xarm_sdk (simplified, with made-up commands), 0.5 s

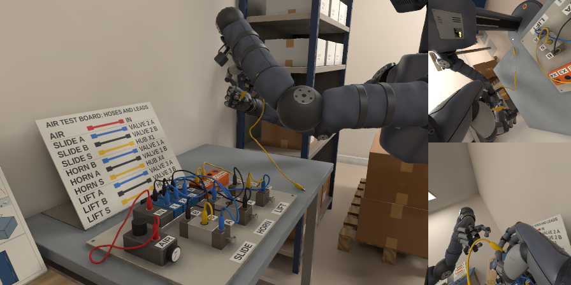R 559 -99 1130, -23 97 -3, 82 21 53, 0, tips 19 35 107, 19 55 107, 6 45 62, -10 43 56, -22 42 51. L 562 -38 1168, 42 -67 -61, 89 16 43, 13, tips 18 -28 107, 17 -67 107, 6 -44 74, -10 -40 66, -21 -39 60. Base. Camera 448 938 1251, 18 -95 -25, -98 -19 0
right.set_servo_cartesian([559.3, -99.3, 1130.3, 92.8, -58.0, -169.0])
right.set_gripper_position(3)
right.move_thumb(18.6, 34.6, 106.6)
right.move_index(18.9, 54.9, 107.2)
right.move_middle(6.4, 45.0, 62.4)
right.move_ring(-10.1, 43.2, 55.8)
right.move_little(-21.9, 41.6, 51.2)
left.set_servo_cartesian([561.7, -37.6, 1168.1, 144.6, 41.3, 75.1])
left.set_gripper_position(113)
left.move_thumb(17.5, -27.7, 106.7)
left.move_index(17.4, -67.2, 107.3)
left.move_middle(5.8, -43.7, 74.1)
left.move_ring(-9.8, -40.2, 66.0)
left.move_little(-21.3, -38.7, 59.7)
base.move(0.0, 0.0, 0.0)

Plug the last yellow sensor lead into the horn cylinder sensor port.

right.set_servo_cartesian([566.5, -93.4, 1134.8, 85.4, -60.6, -165.3])
right.set_gripper_position(0)
right.move_thumb(19.6, 53.6, 96.6)
right.move_index(23.9, 36.0, 91.3)
right.move_ring(-10.2, 43.5, 55.5)
right.move_little(-21.3, 40.9, 51.3)
left.set_servo_cartesian([564.9, -62.9, 1168.2, 144.5, 41.2, 74.1])
left.move_thumb(17.5, -28.3, 106.7)
left.move_index(17.3, -67.2, 107.3)
left.move_middle(5.7, -43.5, 74.7)
left.move_ring(-9.8, -40.1, 65.9)
left.move_little(-21.1, -38.7, 59.8)
